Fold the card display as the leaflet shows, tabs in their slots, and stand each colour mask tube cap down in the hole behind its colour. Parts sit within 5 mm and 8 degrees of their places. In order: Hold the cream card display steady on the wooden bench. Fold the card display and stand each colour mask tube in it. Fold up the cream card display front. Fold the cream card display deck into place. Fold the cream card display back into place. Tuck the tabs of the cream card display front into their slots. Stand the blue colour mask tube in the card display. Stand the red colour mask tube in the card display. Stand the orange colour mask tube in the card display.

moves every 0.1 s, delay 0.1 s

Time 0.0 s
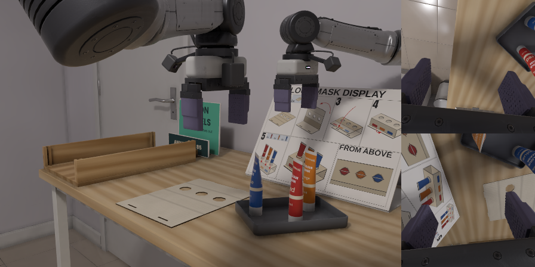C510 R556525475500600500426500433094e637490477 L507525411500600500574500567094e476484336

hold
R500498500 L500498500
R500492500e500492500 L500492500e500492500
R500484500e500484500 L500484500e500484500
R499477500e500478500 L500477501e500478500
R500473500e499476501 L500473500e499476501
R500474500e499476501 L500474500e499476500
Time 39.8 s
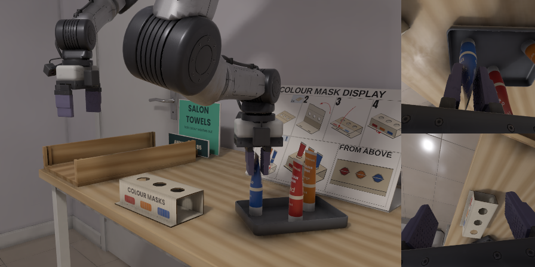C510 R428528480500600500534500594094e441445551 L531556449500600500600500504017e492495379

L500500500500500500497
hold
L500500500500500500497
L500500500500500500497
L500500500500500500497
L500500500500500500497
L500500500500500500497
L500495500500500500497e496499502
L500485500500500500497e494498501
L498472501500499500500e493497500
L495461501500497500500e492497499
L486462501500493500500
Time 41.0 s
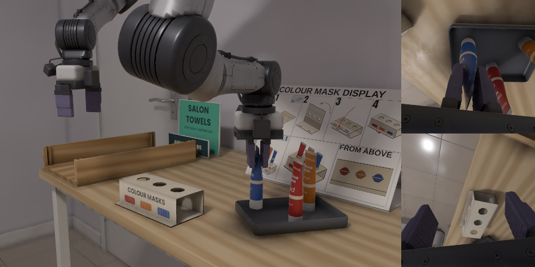C510 R428528480500600500534500594094e441445551 L530550449500600500600500505017e490494379

L474472502500487500500
L465485502500482500500
L462494502500481500500
L462499502500481501500
L462502502500481501500e493496491
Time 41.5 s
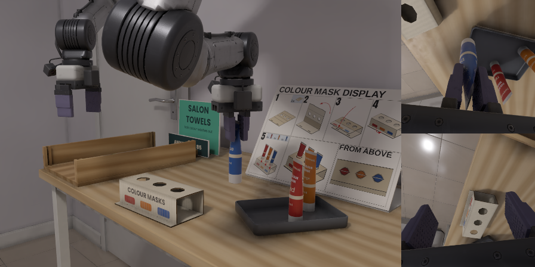C510 R428528480500600500534500594094e441445551 L519538450501600500597499524017e486492375

L462502502500480500500e493496492
L462502501500480500497e495496493
L462501501500480500497
L462501502500481500497
L468503502500484500497
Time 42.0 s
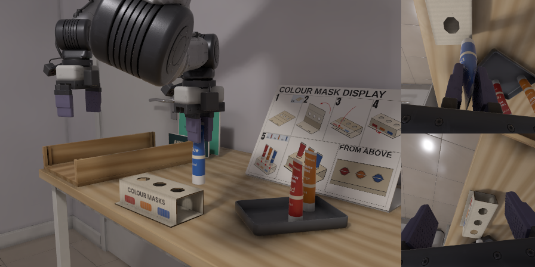C510 R428528480500600500534500594094e441445551 L498539451500600500581500559017e483491370

L478505501500489501497
L489505500500494501497
L496503500500497500497
L499501500500499500500
hold
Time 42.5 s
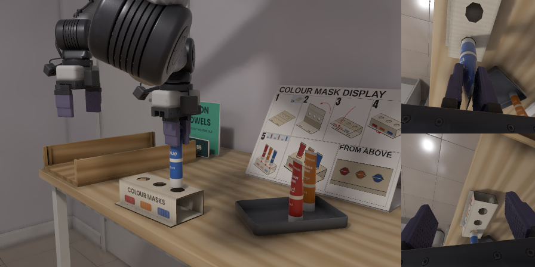C510 R428528480500600500534500594094e441445551 L488541451500600500569500572017e483490370

L500499500
hold
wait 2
L501500500
L502501499
L503503499
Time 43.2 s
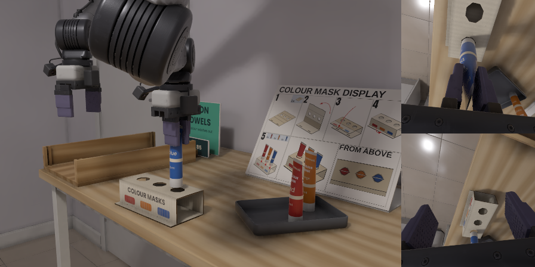C510 R428528480500600500534500594094e441445551 L488541451500600500569500572017e483490370

L502505499
L501505500
L500505500
L500505500
hold
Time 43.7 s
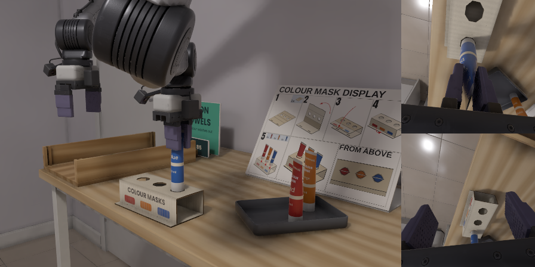C510 R428528480500600500534500594094e441445551 L489543451500600500569500572017e484491370

L500501500500500500497
hold
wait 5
L500509500
L500519500
L501527500500500500497e503502503
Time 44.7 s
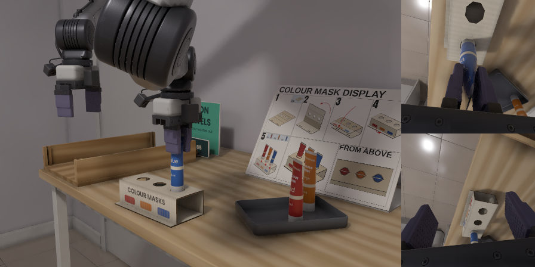C510 R428528480500600500534500594094e441445551 L489546451500600500569500572017e485491370

L500527500500500500497
L499521500500500500497
L500513500500500500525
hold
hold
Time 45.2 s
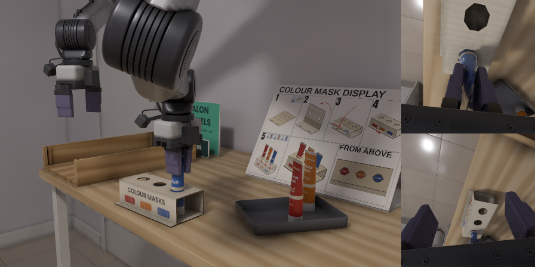C510 R428528480500600500534500594094e441445551 L489557451500600500569500572017e487492372

hold
hold
hold
hold
hold
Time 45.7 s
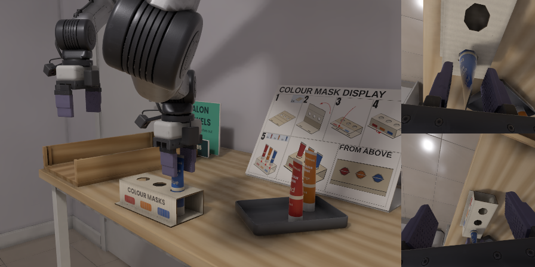C510 R428528480500600500534500594094e441445551 L489557451500600500569500572042e487492372

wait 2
L500490500500500500503
L501479500500500500508
L505468499500502500500
L513464496500504500507
L530473491500509500500e501499491
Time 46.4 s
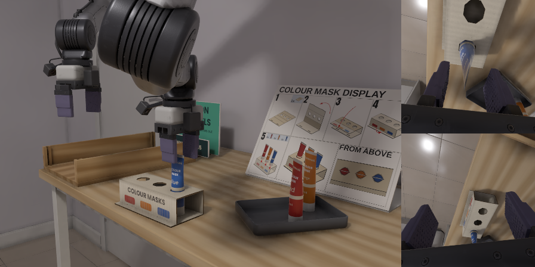C510 R428528480500600500534500594094e441445551 L490549451500600500570500572050e486492370

L545488486500513500500e508502490
L554498484500515500500e513504491
L555500484500515500500e516505493
L554500484500515500500e517505495
L555500484500515500503e518505497
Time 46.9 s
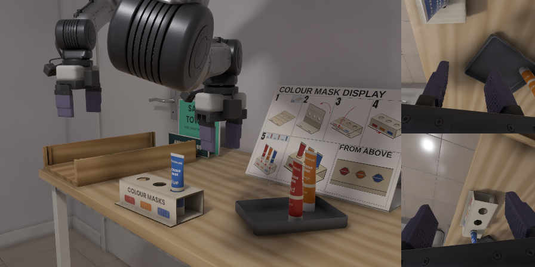C510 R428528480500600500534500594094e441445551 L513542444499600500585500553051e490492366

L555501484500515500500e518506499
L554501484500515499500e519506500
L552501485499515499500e519506502
L548500486499514500500
L537500489500511500500e522505498
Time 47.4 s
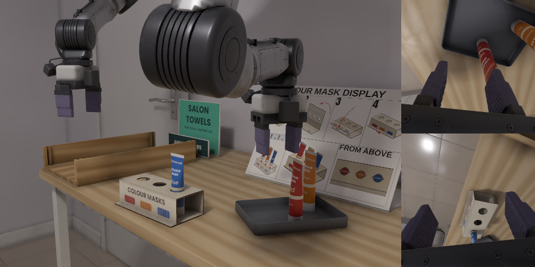C510 R428528480500600500534500594094e441445551 L541542436500600500596500529054e499495365

L525500492500507500500e523503493
L513501496e516502494
L504500499500501500500e507500498
hold
L499500500
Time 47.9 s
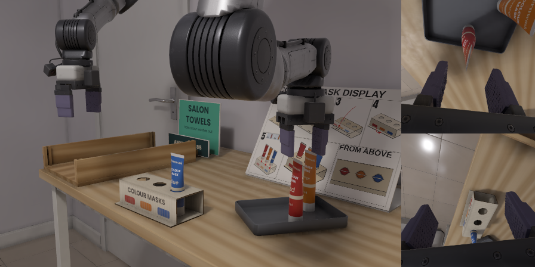C510 R428528480500600500534500594094e441445551 L550542434500600500598500520054e508497364

R500500500 L500502501
L499508505
L497516510500500500497
L497523511
L498526508500499500500
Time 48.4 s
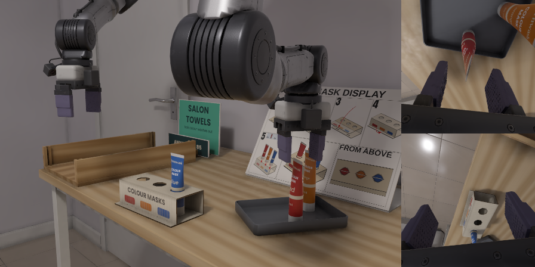C510 R428528480500600500534500594094e441445551 L549547436499600500598501520054e508497365

L500524503
L500520501
L500511500500500499497
L499504500
L499500500500500500497e496500502
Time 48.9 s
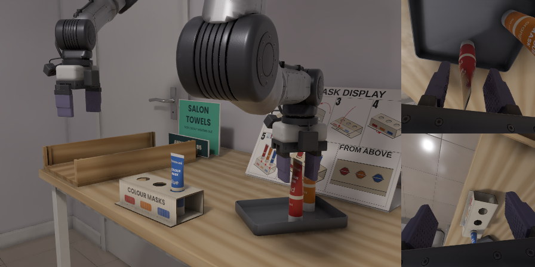C510 R428528480500600500534500594094e441445551 L549556437500600500598500521048e509498367

hold
L500500501500500500497
L501500500
L501500500500500500497
hold
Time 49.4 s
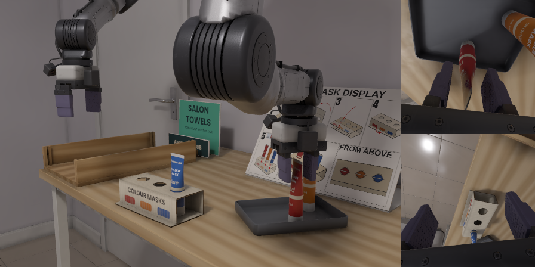C510 R428528480500600500534500594094e441445551 L549556438500600500598500521042e508498368

L500500499500500500497
hold
L500500500500500500497
hold
L500500500500500500497
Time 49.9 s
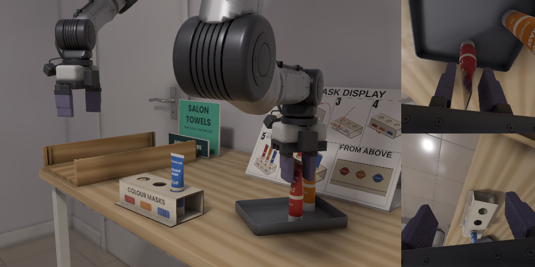C510 R428528480500600500534500594094e441445551 L549556437500600500598500521033e508498368

hold
L500500500500500500497
hold
L500500500500500500497
hold
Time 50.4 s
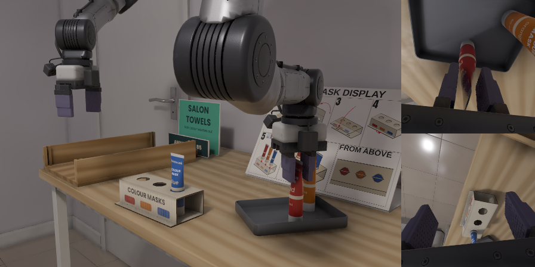C510 R428528480500600500534500594094e441445551 L549556438500600500598500521024e509498368

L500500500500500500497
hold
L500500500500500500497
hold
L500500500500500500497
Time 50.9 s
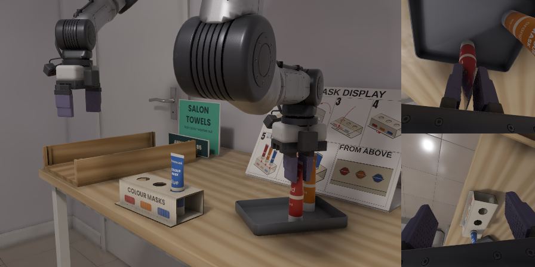C510 R428528480500600500534500594094e441445551 L549556438500600500598500521018e509498368

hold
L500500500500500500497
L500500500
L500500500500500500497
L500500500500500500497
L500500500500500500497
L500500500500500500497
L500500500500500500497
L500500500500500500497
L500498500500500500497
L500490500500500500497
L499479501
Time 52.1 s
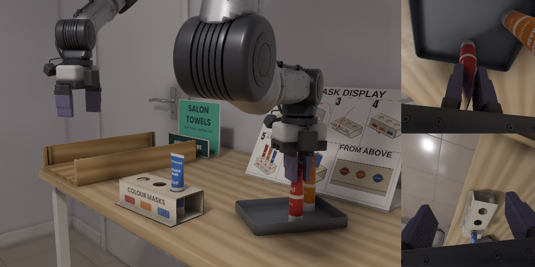C510 R428528480500600500534500594094e441445551 L549556437500600500598500521017e509498367

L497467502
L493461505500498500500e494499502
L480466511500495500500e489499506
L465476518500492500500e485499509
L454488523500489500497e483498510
